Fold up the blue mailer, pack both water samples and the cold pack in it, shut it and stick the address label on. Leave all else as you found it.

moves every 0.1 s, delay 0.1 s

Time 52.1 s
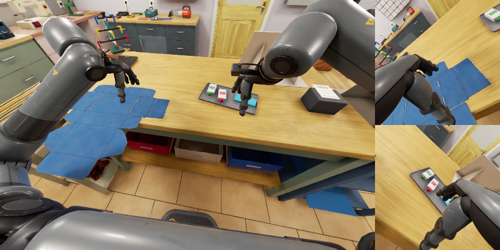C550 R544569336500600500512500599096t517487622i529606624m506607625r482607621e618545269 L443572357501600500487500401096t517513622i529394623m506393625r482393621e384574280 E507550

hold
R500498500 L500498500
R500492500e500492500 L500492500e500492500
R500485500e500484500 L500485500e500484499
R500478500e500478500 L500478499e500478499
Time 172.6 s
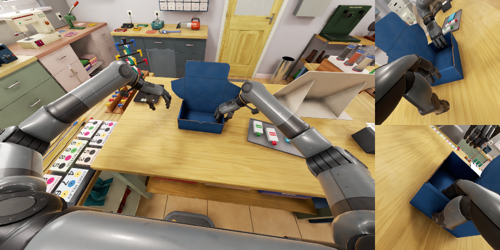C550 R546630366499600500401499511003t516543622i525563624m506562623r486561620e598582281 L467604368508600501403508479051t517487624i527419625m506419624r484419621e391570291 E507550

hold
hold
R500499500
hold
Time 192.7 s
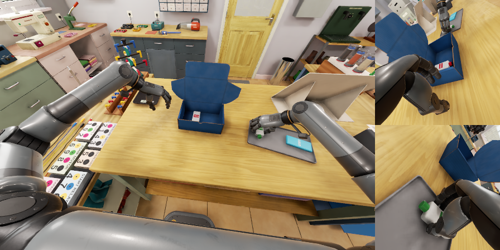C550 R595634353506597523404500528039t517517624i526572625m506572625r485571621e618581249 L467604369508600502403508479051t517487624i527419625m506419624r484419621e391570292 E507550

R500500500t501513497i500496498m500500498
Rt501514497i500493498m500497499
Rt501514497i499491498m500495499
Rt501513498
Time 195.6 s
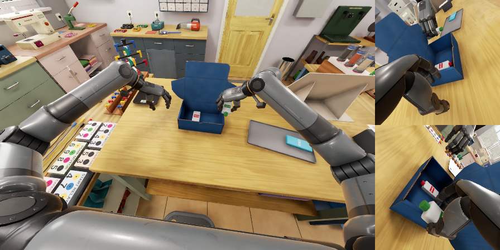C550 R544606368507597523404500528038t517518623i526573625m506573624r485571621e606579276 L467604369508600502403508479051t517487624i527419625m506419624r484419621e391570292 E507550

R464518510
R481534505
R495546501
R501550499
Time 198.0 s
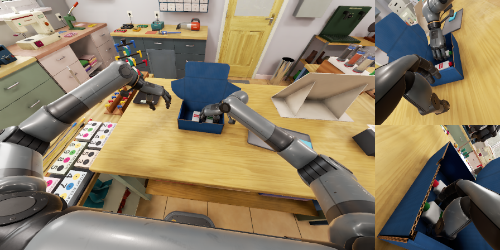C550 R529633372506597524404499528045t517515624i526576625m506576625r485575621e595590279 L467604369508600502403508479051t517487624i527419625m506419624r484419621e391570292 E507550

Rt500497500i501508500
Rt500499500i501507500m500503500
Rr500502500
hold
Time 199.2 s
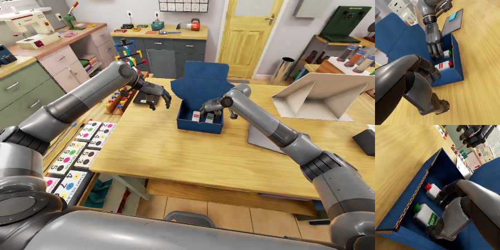C550 R530625372507597523404500528053t517512624i527581624m506581625r484581621e596587280 L467604369508600502403508479051t517487624i527419625m506419624r484419621e391570292 E507550

hold
R501475500t500499500i500501500m500501500r500501500
R506452498500502501500t500493500i501507500m500507500r499507500
R522453493499508502500t500491500i501509500m500509500r499509500
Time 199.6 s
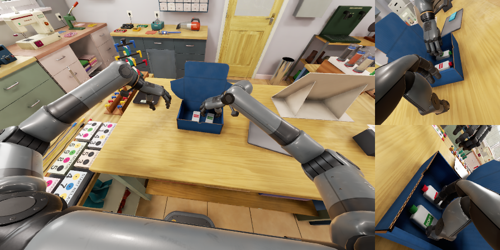C550 R530618372507597523404500528053t517512624i527582625m506582625r484582621e596585281 L467604369508600501403508479051t517487624i527419625m506419624r484419621e391570292 E507550

R539470486498514504500m500508500
R551485483498519505500
R557494482498521506500
R557498482497520506500r500501500
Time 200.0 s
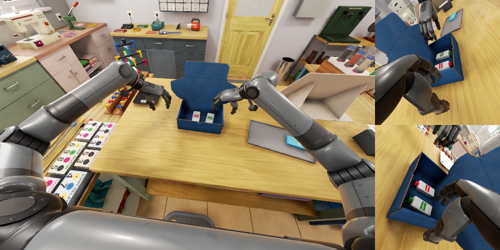C550 R550607365505598519415494553070t517503624i528590625m506591625r484590621e610582268 L467604369508600501403509479051t517487624i527419625m506419624r484419621e391570292 E507550

R556499481497520506500
R554501482497522505500
R554502482497523506500
R552504483497524506500
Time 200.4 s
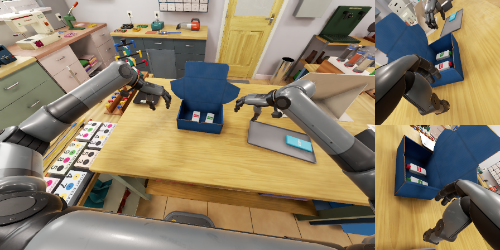C550 R575607357500599514438489577071t517503624i528590625m506591625r483591621e619580249 L467604369508600501403509479051t517487624i527419625m506419624r484419621e391570292 E507550

R548506484497524506500
R547506485497524506500
R547506485497524506500
R547507485497524506500
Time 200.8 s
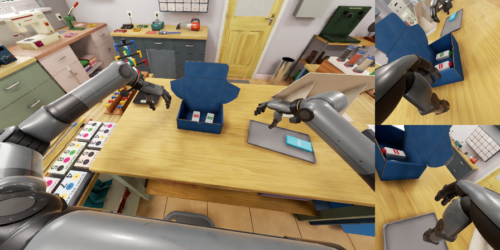C550 R596610350494599510471488595071t517503624i528590625m506591625r483591621e622578235 L467604369508600501403509479051t517487624i527419625m506419624r484419621e391570292 E507550

R546507485497524506500
R547507485497524506500
R547507485497524506500
R547507484497524506500
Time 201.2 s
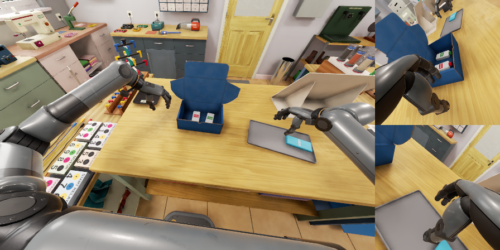C550 R616613343487599509507492599071t517503624i528590625m506591625r483591621e622578225 L467604369508600501403509479051t517487624i527419625m506419624r484419621e391570292 E507550

R547507484496524506500
R546506485497524506500
R543506486497523506500
R527504491498514503500
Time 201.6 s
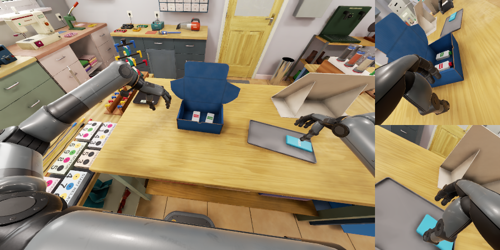C550 R635616336480598510542499591071t517503624i528590625m506591625r483591621e621580220 L467604369508600501403509479051t517487624i527419625m506419624r484419621e391570292 E507550

R509501497
R500500500
R499500500500500500500
R500503500
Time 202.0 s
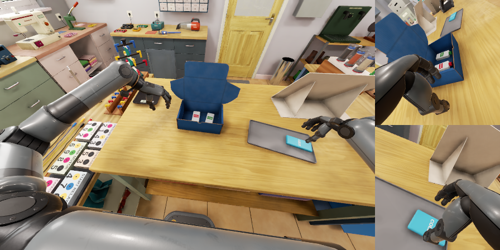C550 R638616335480597510546500589071t517503624i528590625m506591625r483591621e621580220 L467604369508600501403508479051t517487624i527419625m506419624r484419621e391570292 E507550

R501522500
R502539499
R501535499
R500522499
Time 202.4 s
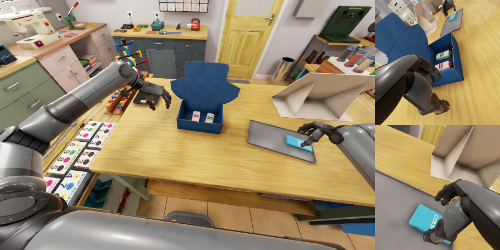C550 R638628335480597510546500589071t517503624i528590625m506591625r483591621e618584220 L467604369508600502403508479051t517487624i527419625m506419624r484419621e391570292 E507550

R500514500
R500513499
R500508500
hold
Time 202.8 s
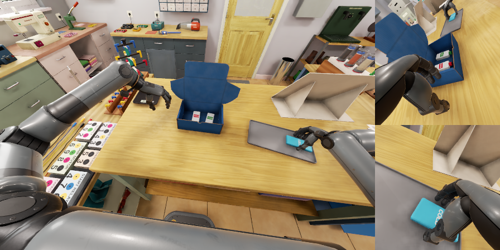C550 R638633335480597510546500589071t517503624i528590625m506591625r483591621e618586220 L467604369508600502403508479051t517487624i527419625m506419624r484419621e391570292 E507550

hold
hold
Rt500505500i499493500m500494500r500494500
Rt500511500i499488500m500489500r501489500
Rt500512500i499487500m500488500r501488500
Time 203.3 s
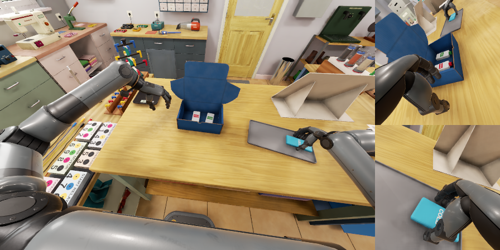C550 R638634335480597510546500589061t517507624i527584625m506585625r484585621e617586220 L467604369508600502403508479051t517487624i527419625m506419624r484419621e391570292 E507550

Rt500511500i499488500m500488500r501488500
Rt500510500i499488500m500488500r501488500
Rt500509500i499488500m500488500r501488500
Rt500510500i499488500m500488500r501488500
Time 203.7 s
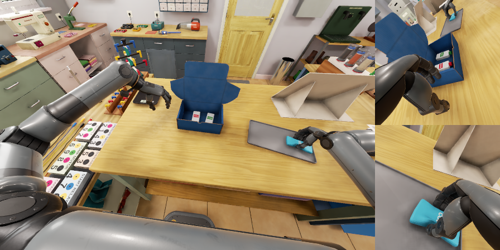C550 R638634335480597510546500589036t517518624i526570625m506571625r485571621e617586220 L467604369508600501403508479051t517487624i527419625m506419624r484419621e391570292 E507550

Rt500511500m500488500r501488500
Rt500512500i499494500m500494500r501494499
Rt500503499i500497499m500498499r501493499
Rt500508498i499493499m500496499r501491499
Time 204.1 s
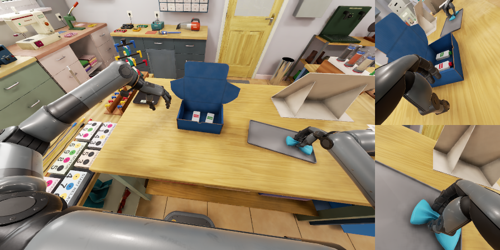C550 R638634335480597510546500589022t517524625i525563625m506562626r486562621e617586220 L467604369508600502403508479051t517487624i527419625m506419624r484419621e391570292 E507550

Rt500512497i499490498m500494498r501491500
Rt500515497i499490498
Rt500513497m500496499
Rt500512497m500496499
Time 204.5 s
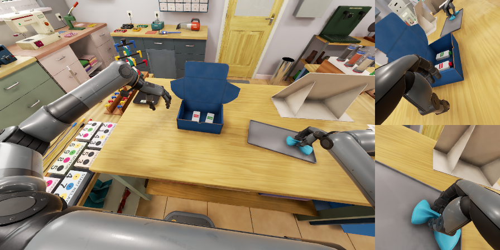C550 R638634335480597510546500589014t517528624i524558625m506559624r487556622e617586220 L467604369508600501403508479051t517487624i527419625m506419624r484419621e391570292 E507550

Ri499493498r500496499
hold
Rm500497499
Rt500511498m500497499
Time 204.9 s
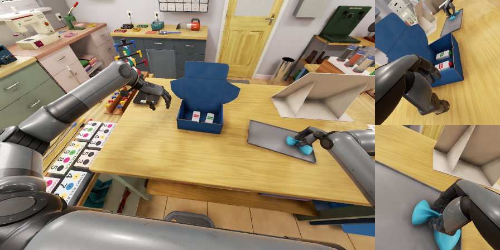C550 R638634335480597510546500589012t518529623i524557625m506557624r487554622e617586220 L467604369508600501403508479051t517487624i527419625m506419624r484419621e391570292 E507550

hold
R500495500t500512497i499493497m500497499r500496499
R500488500t500511497i499493498m500496499
R500476500t500509498m500497499
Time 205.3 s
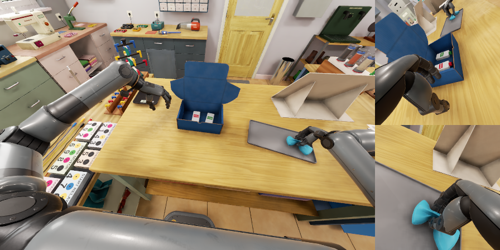C550 R638631335480597510546500589011t518529624i524557625m506557624r487554622e618586220 L467604369508600501403508479051t517487624i527419625m506419624r484419621e391570292 E507550

R499460500t500508498i500494498
R499462500t500507498i500495498r500496499
R499480500t499506499i500495499
Ri500496499m500498500
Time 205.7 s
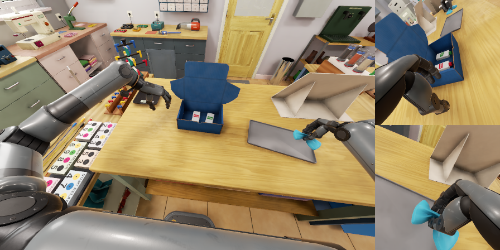C550 R639619335480597511546500589013t518527624i524557625m506556624r487553622e620581220 L467604369508600502403508479051t517487624i527419625m506419624r484419621e391570292 E507550

hold
Rt500507499
Rr500496499
R498497500
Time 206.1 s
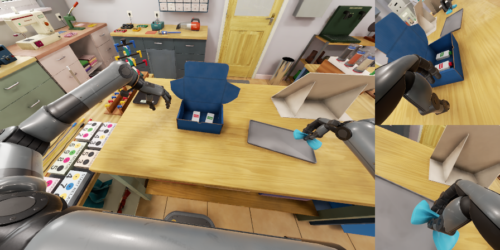C550 R638619335480597510546500589015t517525625i524557625m506556625r487553622e620581219 L467604369508600501403508479051t517487624i527419625m506419624r484419621e391570292 E507550

R489484503
R477472507
R464477511i500496499
R453490514
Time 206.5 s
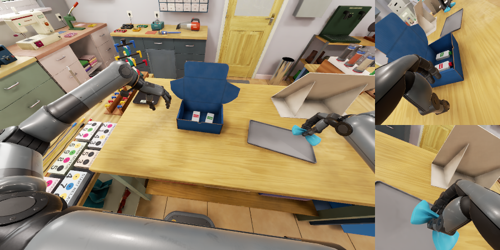C550 R632611337480597511546500589015t518525625i524557625m506556625r487552622e620580221 L467604369508600502403508479051t517487624i527419625m506419624r484419621e391570292 E507550

R448496516t499507498
R449497515500500500500t499507499e500503518
R450497515e499503521
R449497515
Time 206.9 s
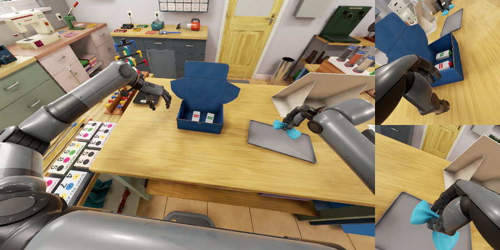C550 R607609345480597510546500589015t517524625i524557625m506556625r487552622e621581229 L467604369508600501403508479051t517487624i527419625m506419624r484419621e391570292 E507550

R448497515
R448496516
R449496516
R450497515
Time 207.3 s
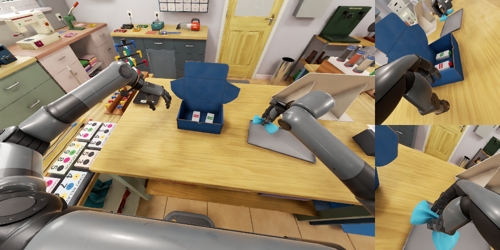C550 R585607352480597510545500589015t517524625i524557625m506556625r487551622e617586243 L467604369508600502403508479051t517487624i527419625m506419624r484419621e391570292 E507550

R449497515
R449497515
R448498516501500500500
R449499516
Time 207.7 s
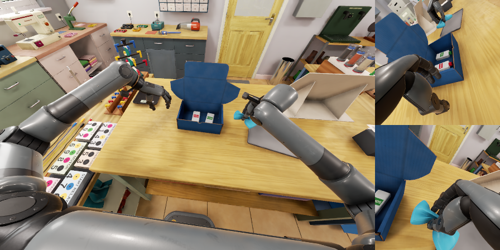C550 R562606359480597510545500589015t517524625i524557625m506556625r487551622e609590259 L467604369508600502403508479051t517487624i527419625m506419624r484419621e391570292 E507550

R449499516e474504537
R448498516e472501537
R449498515e469501535
R449499515e466500533
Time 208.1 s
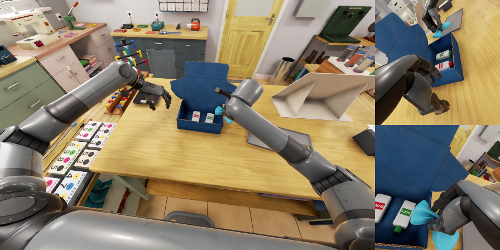C550 R540606366480597510545500589015t517524625i524557625m506556625r487551622e597591275 L467604369508600502403508479051t517487624i527419625m506419624r484419621e391570292 E507550

R449499516e465498531
R451501515e464496527
R460514512e470501517
R470530508e478506507
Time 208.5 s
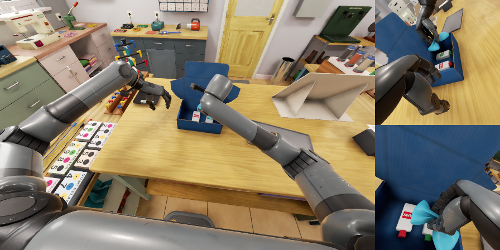C550 R519608372480598510545500589015t517524625i524557625m506556625r487551622e583591286 L467604369508600502403508479051t517487624i527419625m506419624r484419621e391570292 E507550

R485543504e489512496
R497547501e497514490
R502536499e500511491
R501519499e501506495
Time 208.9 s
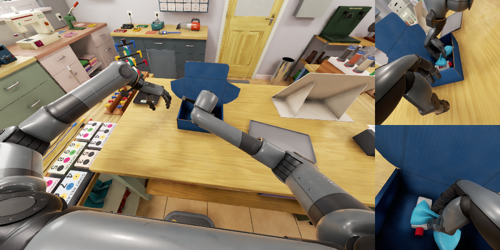C550 R515626373480597510545500589015t517524625i524557625m506556625r487551622e580595284 L467604369508600501403508479051t517487624i527419625m506419624r484419621e391570292 E507550

R500508499e500502498
R500507499
R500505499500501500500
hold
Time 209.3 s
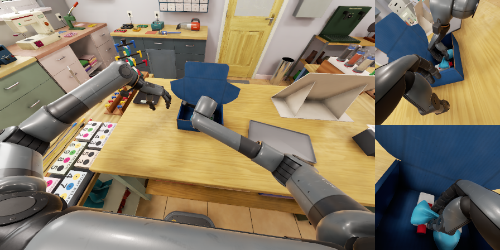C550 R515628373480597510545500589015t517524625i524557625m506556625r487551622e580596283 L467604369508600502403508479051t517487624i527419625m506419624r484419621e391570292 E507550

hold
hold
R500500500500500500500
hold
hold
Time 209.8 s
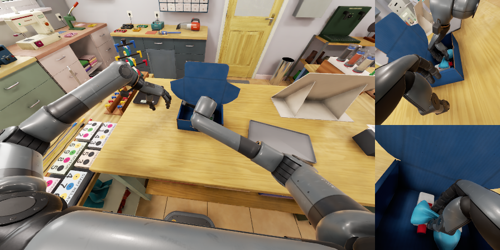C550 R515628373480597511546500589015t517524625i524557625m506556625r487551622e580596283 L467604369508600502403508479051t517487624i527419625m506419624r484419621e391570292 E507550

hold
R500500500
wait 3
Ri500497499
Rt499500499i501506501m500508501r499508501
Rt499489499i502521501m500522501r498524501
Rt499482499i503527499m500525500r497534499
Rt500483499i502524498m500526498r498526497
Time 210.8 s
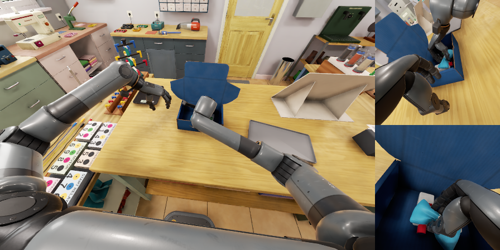C550 R515628373480597511546500589036t517517625i526570627m506570626r486567624e580596283 L467604369508600502403508479051t517487624i527419625m506419624r484419621e391570292 E507550

Rt500487498i502516497m500515498
Rt500496499i501506499m500507499r499507498
Ri500501500r500503500
hold
